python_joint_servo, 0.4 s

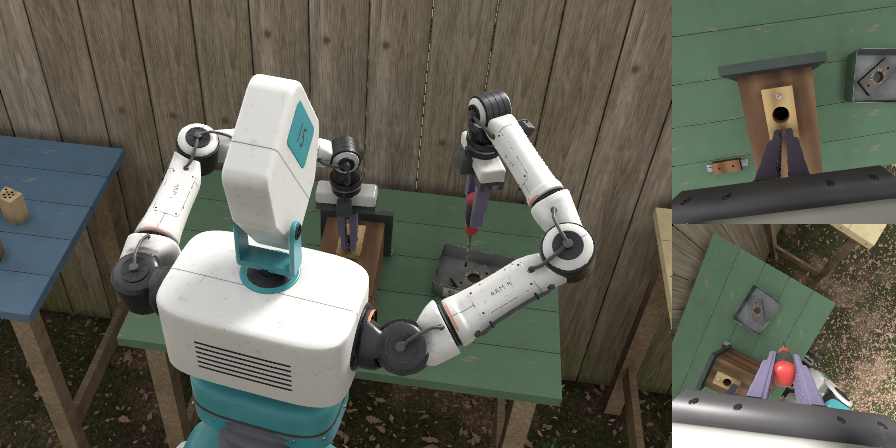R joints 128 50 -101 92 -65 108 -75, 440 -290 363, 0 -1 -100, -89 -46 0, 29. L joints 104 7 -104 79 -74 78 76, 481 -19 162, 1 -4 -100, 14 -99 4, 10. Torso joints 330. Base. Camera -804 -384 1489, 69 21 -69, 30 -95 0
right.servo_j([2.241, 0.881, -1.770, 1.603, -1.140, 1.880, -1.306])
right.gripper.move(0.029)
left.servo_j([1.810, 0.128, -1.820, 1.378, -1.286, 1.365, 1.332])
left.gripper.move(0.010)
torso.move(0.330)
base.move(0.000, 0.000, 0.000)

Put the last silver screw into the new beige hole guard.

right.gripper.move(0.000)
left.servo_j([1.805, 0.127, -1.823, 1.379, -1.290, 1.360, 1.334])
left.gripper.move(0.024)
